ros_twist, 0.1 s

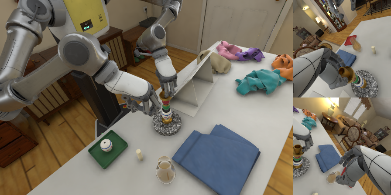R 643 -335 1144, 0 0 -100, 96 30 0, 39, tips 14 23 134, 25 78 136, 7 78 136, -11 44 71. L 614 -126 1033, 0 2 -100, -80 60 1, 34, tips 15 -26 133, 26 -76 135, 6 -76 135, -11 -43 71. Camera 848 -564 1492, -44 56 -70, 85 51 -12

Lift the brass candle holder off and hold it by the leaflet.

right_twist: {linear: {x: 0.000, y: -0.004, z: -0.001}, angular: {x: 0.00, y: 0.00, z: 0.00}}
right_gripper: {position: 0.039}
right_thumb: {thumb_x: 0.000, thumb_y: 0.000, thumb_z: 0.000}
right_index: {index_x: 0.000, index_y: 0.000, index_z: 0.000}
right_middle: {middle_x: 0.000, middle_y: 0.000, middle_z: 0.000}
right_ring: {ring_x: 0.000, ring_y: 0.000, ring_z: 0.000}
left_twist: {linear: {x: -0.005, y: 0.004, z: -0.001}, angular: {x: -0.01, y: -0.02, z: -1.66}}
left_gripper: {position: 0.034}
left_thumb: {thumb_x: 0.000, thumb_y: 0.000, thumb_z: 0.000}
left_index: {index_x: 0.000, index_y: 0.000, index_z: 0.000}
left_middle: {middle_x: 0.000, middle_y: 0.000, middle_z: 0.000}
left_ring: {ring_x: 0.000, ring_y: 0.000, ring_z: 0.000}
